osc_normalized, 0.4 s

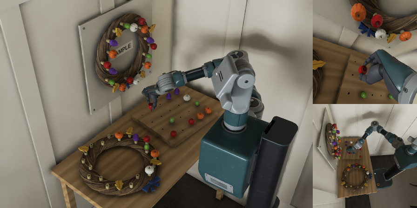R 582 -300 146, 3 0 -100, 90 -43 3, 16, tips 15 24 124, 15 68 125, 7 44 65, -10 42 58, -22 40 53. Base. Camera -247 903 1317, 43 -65 -62, -83 -56 0

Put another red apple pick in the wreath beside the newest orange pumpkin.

[0.130, 0.634, 0.067, 0.000, 0.000, 0.000, 0.97, 0.000, 0.000, 0.000, 0.000, 0.000, 0.000, 0.000, 0.000, 0.000, 0.000, 0.000, 0.000, 0.000, 0.000, 0.000, 0.000, 0.000, 0.000]
